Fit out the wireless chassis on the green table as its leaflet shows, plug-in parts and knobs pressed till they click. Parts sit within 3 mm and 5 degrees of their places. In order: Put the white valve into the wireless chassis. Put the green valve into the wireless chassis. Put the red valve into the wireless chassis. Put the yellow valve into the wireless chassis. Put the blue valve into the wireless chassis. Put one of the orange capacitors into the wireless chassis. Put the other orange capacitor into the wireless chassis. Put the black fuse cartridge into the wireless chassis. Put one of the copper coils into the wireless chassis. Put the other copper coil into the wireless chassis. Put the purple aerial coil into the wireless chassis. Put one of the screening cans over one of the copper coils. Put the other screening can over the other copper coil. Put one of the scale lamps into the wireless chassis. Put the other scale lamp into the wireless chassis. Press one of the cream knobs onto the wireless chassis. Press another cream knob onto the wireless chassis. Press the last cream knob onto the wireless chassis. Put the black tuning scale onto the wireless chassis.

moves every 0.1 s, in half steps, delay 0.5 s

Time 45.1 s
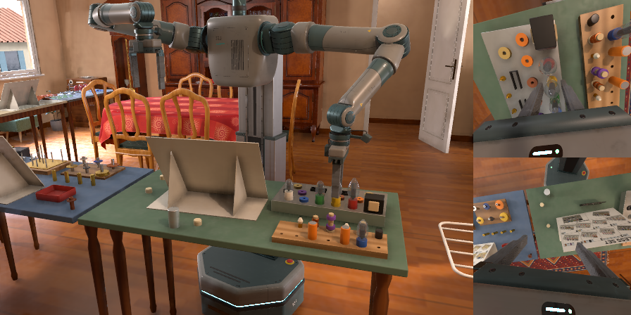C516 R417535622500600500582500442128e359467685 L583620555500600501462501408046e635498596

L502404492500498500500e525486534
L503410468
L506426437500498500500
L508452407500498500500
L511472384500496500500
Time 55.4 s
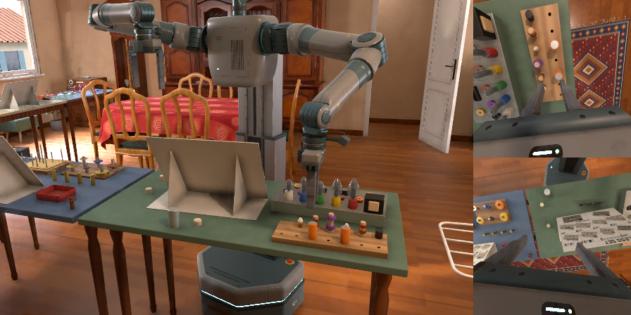C516 R417536622500600500582500442128e359467685 L555613516500600501467501406042e605505571

hold
hold
hold
L501498504
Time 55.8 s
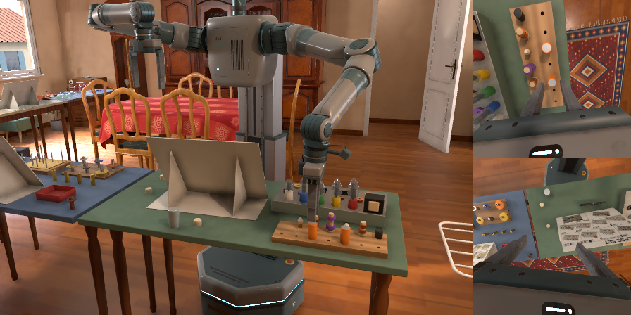C516 R417535622500600500582500442128e359467685 L555620512500600501468501405042e601508569

hold
L501498504
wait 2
L501524504
L501550504
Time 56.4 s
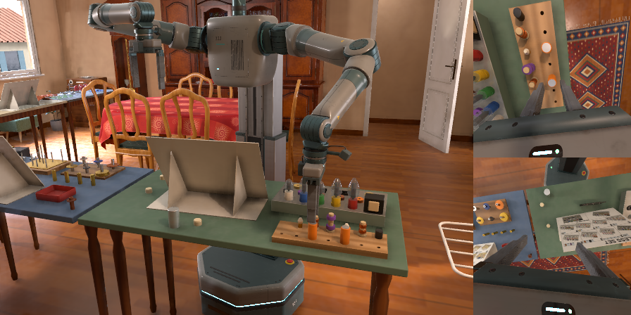C516 R417536622500600500582500442128e359467685 L555620512500600500468500405042e601509569

L501566504e464532488
L499558502
L498538501
L499516502
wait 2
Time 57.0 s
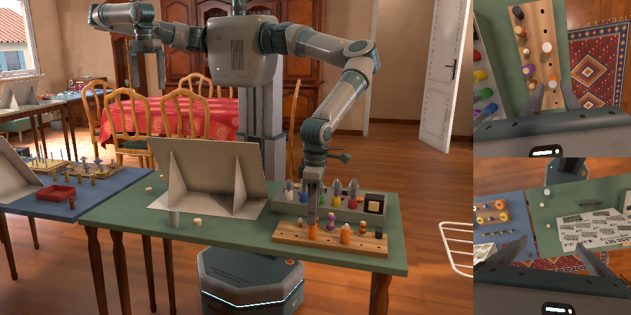C516 R417535622500600500582500442128e359467685 L555624512500600501468501405042e600511569

hold
hold
L499498502500500500460
L499496502500500500460
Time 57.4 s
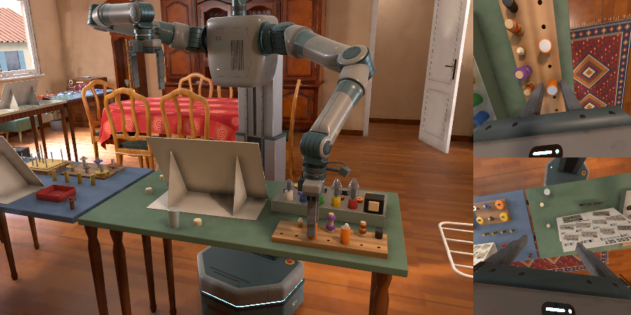C516 R417536622500600500582500442128e359467685 L555632512500600501468501405042e596514568

L499496504500500500473
hold
L501486504
L503466505
